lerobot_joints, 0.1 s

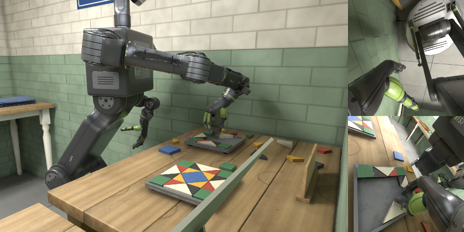R joints 79 -15 -98 48 108 -109 -140, 390 74 867, 0 -1 -100, -90 -44 0, 18, tips 15 29 124, 24 61 125, 7 62 125, -10 43 56, -22 41 51. L joints -60 3 -2 141 0 -108 26, -62 194 755, -86 -22 -46, -38 -32 87, 96, tips 15 12 123, 21 -106 124, 4 -106 125, -13 -107 122, -28 -104 102. Torso joints 421. Base. Camera 478 -936 1135, -25 95 -21, 97 26 0
{"right_j1.pos": 78.7, "right_j2.pos": -15.2, "right_j3.pos": -97.6, "right_j4.pos": 48.0, "right_j5.pos": 107.9, "right_j6.pos": -108.6, "right_j7.pos": -139.9, "right_grip.pos": 18, "right_thumb_x.pos": 15.2, "right_thumb_y.pos": 28.8, "right_thumb_z.pos": 124.0, "right_index_x.pos": 23.5, "right_index_y.pos": 61.2, "right_index_z.pos": 124.8, "right_middle_x.pos": 6.7, "right_middle_y.pos": 61.8, "right_middle_z.pos": 125.2, "right_ring_x.pos": -10.0, "right_ring_y.pos": 43.1, "right_ring_z.pos": 56.1, "right_little_x.pos": -21.6, "right_little_y.pos": 41.4, "right_little_z.pos": 51.3, "left_j1.pos": -60.3, "left_j2.pos": 2.8, "left_j3.pos": -2.3, "left_j4.pos": 141.2, "left_j5.pos": 0.0, "left_j6.pos": -107.9, "left_j7.pos": 26.1, "left_grip.pos": 100, "left_thumb_x.pos": 15.0, "left_thumb_y.pos": 12.0, "left_thumb_z.pos": 123.1, "left_index_x.pos": 21.1, "left_index_y.pos": -105.7, "left_index_z.pos": 124.2, "left_middle_x.pos": 4.0, "left_middle_y.pos": -106.2, "left_middle_z.pos": 125.3, "left_ring_x.pos": -12.5, "left_ring_y.pos": -106.9, "left_ring_z.pos": 121.5, "left_little_x.pos": -28.1, "left_little_y.pos": -104.4, "left_little_z.pos": 102.2, "t1.pos": 421.3, "forward.pos": 0.0, "left.pos": 0.0, "turn_left.pos": 0.0}

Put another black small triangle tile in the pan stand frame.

{"right_j1.pos": 78.3, "right_j2.pos": -15.2, "right_j3.pos": -98.1, "right_j4.pos": 48.1, "right_j5.pos": 107.7, "right_j6.pos": -108.2, "right_j7.pos": -140.3, "right_grip.pos": 2, "right_thumb_x.pos": 15.3, "right_thumb_y.pos": 36.7, "right_thumb_z.pos": 122.0, "right_index_x.pos": 22.8, "right_index_y.pos": 58.1, "right_index_z.pos": 123.9, "right_middle_x.pos": 6.6, "right_middle_y.pos": 56.9, "right_middle_z.pos": 123.2, "right_ring_x.pos": -10.1, "right_ring_y.pos": 43.4, "right_ring_z.pos": 55.8, "right_little_x.pos": -21.2, "right_little_y.pos": 41.4, "right_little_z.pos": 51.3, "left_j1.pos": -60.3, "left_j2.pos": 2.8, "left_j3.pos": -2.3, "left_j4.pos": 141.2, "left_j5.pos": 0.0, "left_j6.pos": -108.0, "left_j7.pos": 26.0, "left_grip.pos": 100, "left_thumb_x.pos": 15.0, "left_thumb_y.pos": 11.9, "left_thumb_z.pos": 123.1, "left_index_x.pos": 21.1, "left_index_y.pos": -105.6, "left_index_z.pos": 124.2, "left_middle_x.pos": 4.0, "left_middle_y.pos": -106.2, "left_middle_z.pos": 125.3, "left_ring_x.pos": -12.6, "left_ring_y.pos": -106.9, "left_ring_z.pos": 121.5, "left_little_x.pos": -28.1, "left_little_y.pos": -104.4, "left_little_z.pos": 102.2, "t1.pos": 421.1, "forward.pos": -0.1, "left.pos": 0.0, "turn_left.pos": 0.0}
